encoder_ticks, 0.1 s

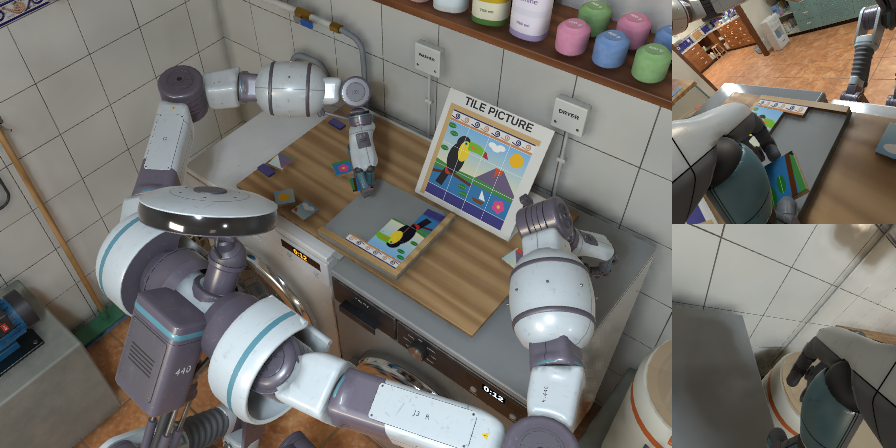R joints 148 77 -99 113 63 -90 74, 703 -502 148, 0 -1 -100, 76 -65 1, 37, tips 23 18 142, 23 97 143, 9 54 93. L joints 141 43 -105 95 137 -77 -79, 684 115 74, -2 2 -100, 55 84 0, 30, tips 24 -23 135, 25 -93 135, 9 -56 79. Torso joints 287. Base. Camera -248 -791 1314, 46 51 -73, 68 -73 -8
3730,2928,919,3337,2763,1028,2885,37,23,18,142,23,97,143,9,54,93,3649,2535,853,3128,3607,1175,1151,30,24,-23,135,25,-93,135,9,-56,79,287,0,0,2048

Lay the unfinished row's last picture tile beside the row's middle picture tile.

3732,2928,920,3337,2764,1027,2884,37,23,18,142,23,97,143,9,54,92,3665,2517,829,3163,3580,1338,1331,15,24,-31,133,26,-84,133,9,-55,79,287,0,0,2048
